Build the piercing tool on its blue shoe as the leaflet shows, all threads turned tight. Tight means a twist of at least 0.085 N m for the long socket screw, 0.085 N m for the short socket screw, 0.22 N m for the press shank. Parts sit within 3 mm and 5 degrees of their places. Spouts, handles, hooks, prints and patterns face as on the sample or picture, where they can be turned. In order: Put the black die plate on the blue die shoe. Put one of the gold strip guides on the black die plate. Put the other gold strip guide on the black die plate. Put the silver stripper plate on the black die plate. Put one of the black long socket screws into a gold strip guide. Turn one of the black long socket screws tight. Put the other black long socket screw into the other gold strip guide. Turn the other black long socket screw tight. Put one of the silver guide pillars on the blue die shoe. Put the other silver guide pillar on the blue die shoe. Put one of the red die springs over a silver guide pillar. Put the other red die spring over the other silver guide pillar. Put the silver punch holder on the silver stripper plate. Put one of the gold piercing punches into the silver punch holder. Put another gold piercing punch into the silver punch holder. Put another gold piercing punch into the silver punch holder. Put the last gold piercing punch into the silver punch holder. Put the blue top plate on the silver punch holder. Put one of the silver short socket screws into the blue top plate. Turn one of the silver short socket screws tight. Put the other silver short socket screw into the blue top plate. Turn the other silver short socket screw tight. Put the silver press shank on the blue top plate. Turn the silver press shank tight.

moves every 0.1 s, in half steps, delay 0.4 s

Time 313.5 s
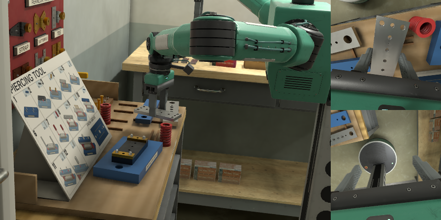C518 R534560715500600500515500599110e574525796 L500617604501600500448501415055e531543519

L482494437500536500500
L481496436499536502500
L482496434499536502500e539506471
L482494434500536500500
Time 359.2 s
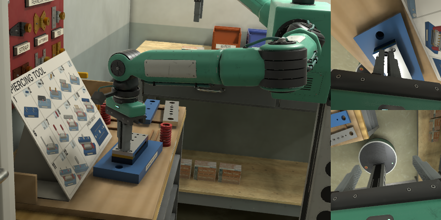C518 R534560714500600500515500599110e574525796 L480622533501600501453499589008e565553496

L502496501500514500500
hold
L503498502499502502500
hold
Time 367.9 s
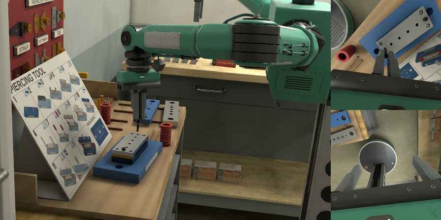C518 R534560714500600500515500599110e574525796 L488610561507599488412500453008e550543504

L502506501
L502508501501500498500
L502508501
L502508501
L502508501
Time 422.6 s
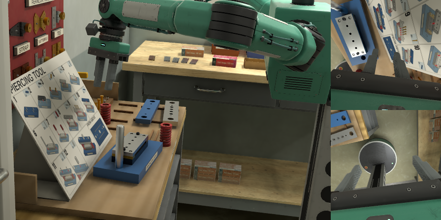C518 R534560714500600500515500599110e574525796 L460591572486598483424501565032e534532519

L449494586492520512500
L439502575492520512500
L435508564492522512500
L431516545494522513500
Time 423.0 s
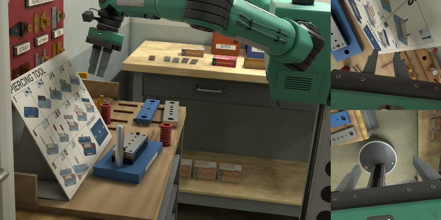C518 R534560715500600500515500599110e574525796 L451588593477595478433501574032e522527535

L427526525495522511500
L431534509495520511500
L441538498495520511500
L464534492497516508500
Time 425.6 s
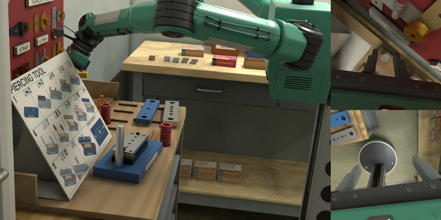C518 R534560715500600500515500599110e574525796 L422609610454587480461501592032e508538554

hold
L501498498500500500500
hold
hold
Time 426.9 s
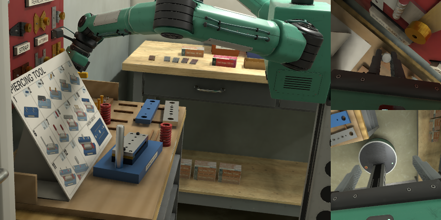C518 R534560715500600500515500599110e574525796 L422604610454587481461500592019e509536553

L603476483500478500500e523474470
L602480475500476500500
L601486462500476500500
L597490450500474500500
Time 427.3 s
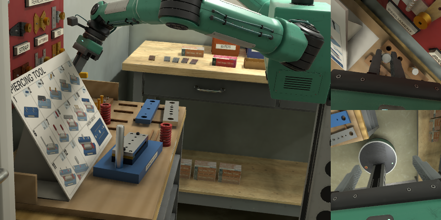C518 R534560715500600500515500599110e574525796 L437596609457587475450500587019e513529548

L587494436500472500500
L579498426500472500500
L576504421500474500500e545506441
L572508419498474499500e547508442
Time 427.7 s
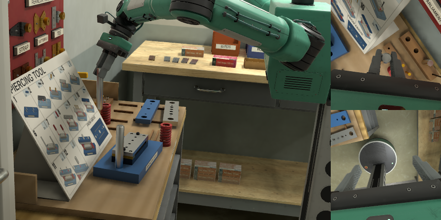C518 R534560715500600500515500599110e574525796 L459593602462587468435500576019e521526538

L571512417498474499500
L567518420500476500500
L559522431500480500500
L548522448501482498500
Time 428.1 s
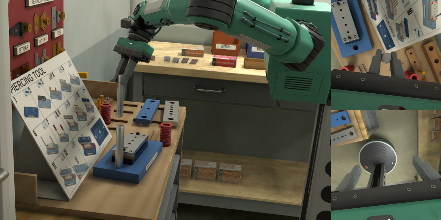C518 R534560714500600500515500599110e574525796 L475594585469587461421500562019e531527524

L530522470500488500500
L515520488500494500500
L507510497
L503500499498498499500
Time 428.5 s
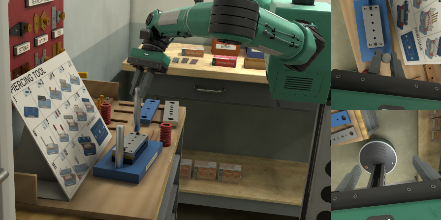C518 R534560714500600500515500599110e574525796 L487599570476587457413500548019e541533512

hold
hold
hold
hold
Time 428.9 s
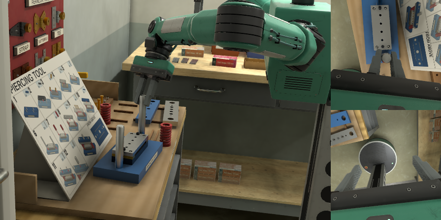C518 R534560714500600500515500599110e574525796 L489602568478587456411501546019e542535511

L503496502
hold
hold
L503496502
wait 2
L502498501
L501502503502500501500
L501504503
L503506502
L504506501
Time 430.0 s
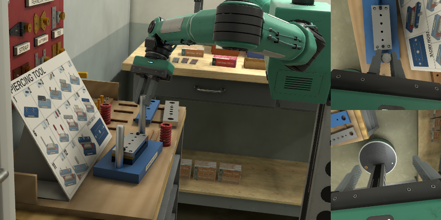C518 R534560714500600500515500599110e574525796 L489602568478587455411501546019e542535511

L503506499
L502506501
L503506502e496498502
L503508502e497494505
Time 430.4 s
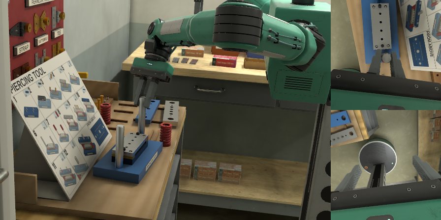C518 R534560714500600500515500599110e574525796 L489604568478587456411500546019e541536511

L502496501e500504500
hold
hold
hold
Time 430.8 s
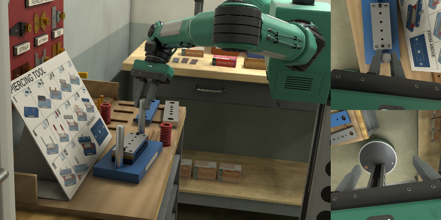C518 R534560715500600500515500599110e574525796 L489605568477586455411500545019e541535512

hold
hold
L503498502502500501510
L503498502502500501508
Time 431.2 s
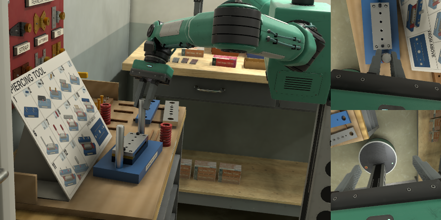C518 R534560714500600500515500599110e574525796 L488605568478587456411501545019e541536511

hold
hold
L502502501504500498500
L502506501512500493500
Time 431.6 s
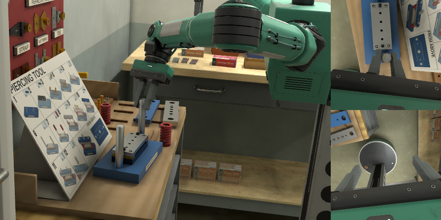C518 R534560714500600500515500599110e574525796 L489605568477587456411500546027e541536511

L503510502522500489500
L505512503529500486500
L505512503533500484500
L505514503534500482500
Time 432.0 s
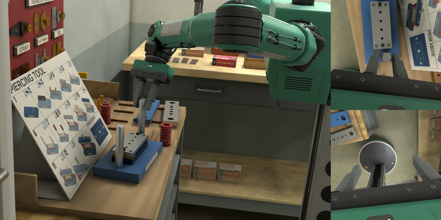C518 R534560715500600500515500599110e574525796 L489605569479588458411500546027e543537510

L504514505533500484500
L504512508532500485500
L504518505526500486500
L503534499e501506498
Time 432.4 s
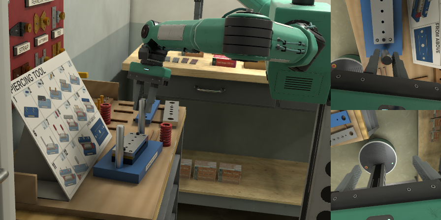C518 R534560714500600500515500599110e574525796 L489608569489597479411500545027e549542505

L501538498504500498491
L502524501
L502514501500500500490
L502518501499500502490
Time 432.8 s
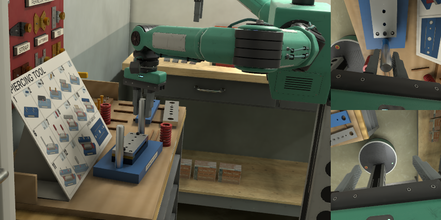C518 R534560714500600500515500599110e574525796 L489613570500600500411500545027e552546502

L502524501500500500490
L501528498
L501534498
L501542498
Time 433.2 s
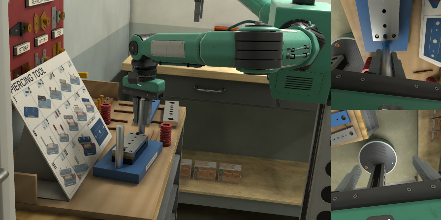C518 R534560715500600500515500599110e574525796 L490617570500600500411500545019e552546503

L503548499
L501552498
L501552498
L501552498
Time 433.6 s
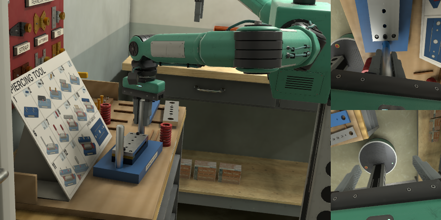C518 R535560715500600500515500599110e574525796 L490618570500600500411500545019e551546503

L503552499
L503560499
L501560498
L501552498500500500500
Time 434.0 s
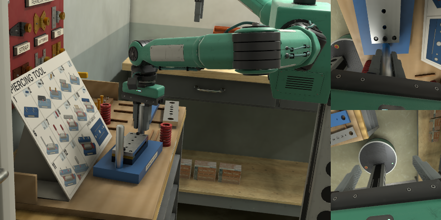C518 R534560715500600500515500599110e574525796 L490621570500600500411501545019e550547503

hold
hold
L501548498
L501552498
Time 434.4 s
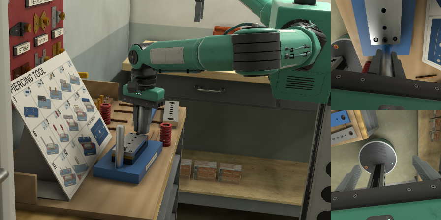C518 R535560715500600500515500599110e574525796 L490623570500600500411500545019e550548503

hold
hold
hold
L501536498
L501524498
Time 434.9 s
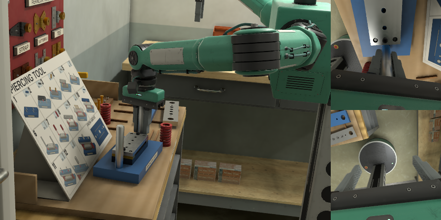C518 R535560715500600500515500599110e574525796 L490624570500600500411500545019e550548503

L501512498
L501502498500500500513
L501500498
hold
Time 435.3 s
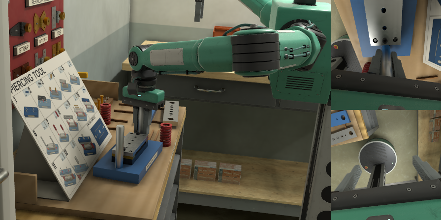C518 R534560715500600500515500599110e574525796 L490624570500600500411500545019e550548503

hold
hold
hold
hold
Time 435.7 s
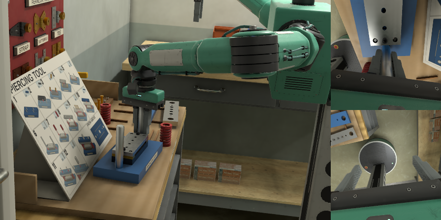C518 R534560715500600500515500599110e574525796 L490624570500600500411500545019e550548503

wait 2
L502506501
L503514499
L503524499e492498504
L504532498
L504538498501500498500
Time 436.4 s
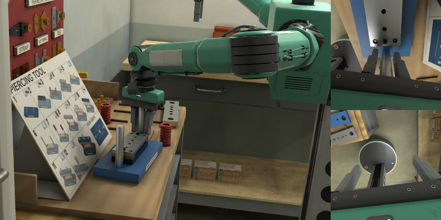C518 R534560714500600500515500599110e574525796 L490624570500600500411500545032e551548503

L505544496
L506548495
L506552495
L506554495
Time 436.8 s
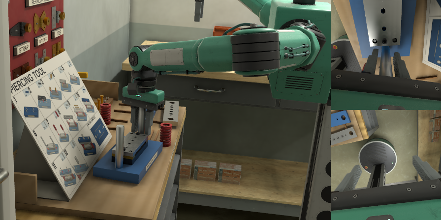C518 R535560715500600500515500599110e574525796 L489624570499600500411499546032e550548503

hold
hold
L506542495
L506526495
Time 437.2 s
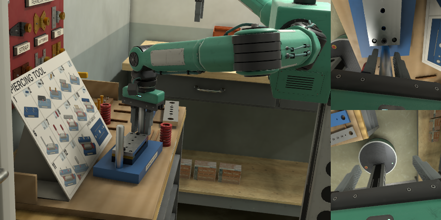C518 R535560715500600500515500599110e574525796 L489624570499600501411498545032e550548503

L503500495
L502466497
L503426499
L506400502e507474500
L506402502e502472504
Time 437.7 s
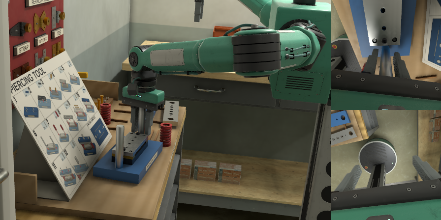C518 R534560715500600500515500599110e574526796 L490624570500600501411500545032e551548503

L501416498498500499494e501478503
L495444482e506488499
L490468464500500500493e514498493
L486486439e523508487
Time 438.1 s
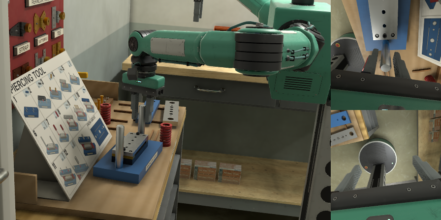C518 R534560714500600500515500599110e574525796 L490608570500600501411500545032e553544502

L481498417500500500493
L479504406
L477504402499500502495
L475502401
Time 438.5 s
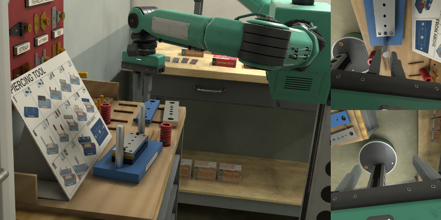C518 R534560715500600500515500599110e574525796 L488597564500600500411500546019e557544500

L476502404500500500495
L480504419
L487506438497500501500
L493512464
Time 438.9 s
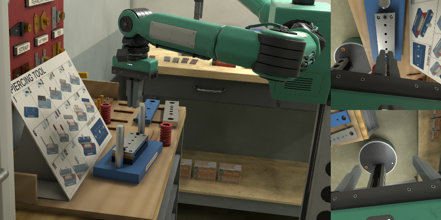C518 R534560714500600500515500599110e574525796 L483598543500600501411500545005e564549496

L497518486
L501516498
L502512501
L502512501
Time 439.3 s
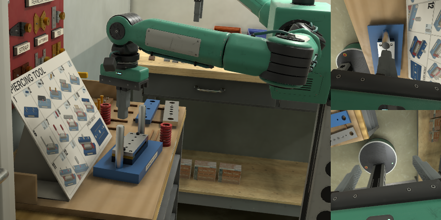C518 R534560714500600500515500599110e574525796 L478600526501600501411500545000e566551495

L503514502
L504524501e496496502
L504534501
L504540498
